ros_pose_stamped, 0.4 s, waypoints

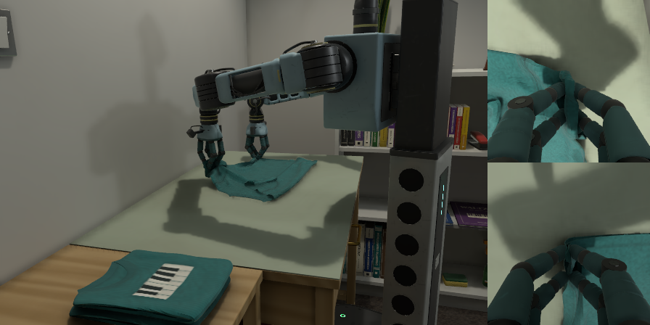R 574 -265 28, 0 0 -100, -98 -21 0, 0, tips 18 -7 132, 19 7 133, -19 8 132, -19 -8 133. L 550 54 71, 0 0 -100, 99 -17 0, 0, tips 19 6 132, 19 -9 133, -19 -7 133, -19 10 133. Base. Camera -332 1096 413, 56 -79 -25, -82 -58 -3
right_pose: {position: {x: 0.5736, y: -0.2649, z: 0.0284}, orientation: {x: 0.778, y: -0.628, z: 0.000, w: 0.001}}
right_gripper: {position: 0.0000}
right_thumb: {thumb_x: 0.0184, thumb_y: -0.0071, thumb_z: 0.1320}
right_index: {index_x: 0.0186, index_y: 0.0069, index_z: 0.1327}
right_middle: {middle_x: -0.0186, middle_y: 0.0081, middle_z: 0.1324}
right_ring: {ring_x: -0.0186, ring_y: -0.0080, ring_z: 0.1326}
left_pose: {position: {x: 0.5503, y: 0.0542, z: 0.0710}, orientation: {x: -0.764, y: -0.645, z: 0.002, w: 0.000}}
left_gripper: {position: 0.0000}
left_thumb: {thumb_x: 0.0188, thumb_y: 0.0062, thumb_z: 0.1320}
left_index: {index_x: 0.0186, index_y: -0.0092, index_z: 0.1326}
left_middle: {middle_x: -0.0186, middle_y: -0.0065, middle_z: 0.1328}
left_ring: {ring_x: -0.0186, ring_y: 0.0098, ring_z: 0.1326}
base: {forward: 0.0000, left: 0.0000, turn_left: 0.000}

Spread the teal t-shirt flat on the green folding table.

right_pose: {position: {x: 0.5861, y: -0.2624, z: 0.0254}, orientation: {x: 0.778, y: -0.629, z: 0.001, w: 0.000}}
right_thumb: {thumb_x: 0.0184, thumb_y: 0.0229, thumb_z: 0.1119}
right_index: {index_x: 0.0186, index_y: -0.0356, index_z: 0.0979}
right_middle: {middle_x: -0.0186, middle_y: -0.0326, middle_z: 0.0997}
right_ring: {ring_x: -0.0186, ring_y: 0.0328, ring_z: 0.0996}
left_pose: {position: {x: 0.5666, y: 0.0559, z: 0.0562}, orientation: {x: -0.795, y: -0.607, z: 0.002, w: 0.001}}
left_gripper: {position: 0.0004}
left_thumb: {thumb_x: 0.0186, thumb_y: -0.0236, thumb_z: 0.1121}
left_index: {index_x: 0.0186, index_y: 0.0337, index_z: 0.0992}
left_middle: {middle_x: -0.0186, middle_y: 0.0347, middle_z: 0.0983}
left_ring: {ring_x: -0.0186, ring_y: -0.0325, ring_z: 0.0989}
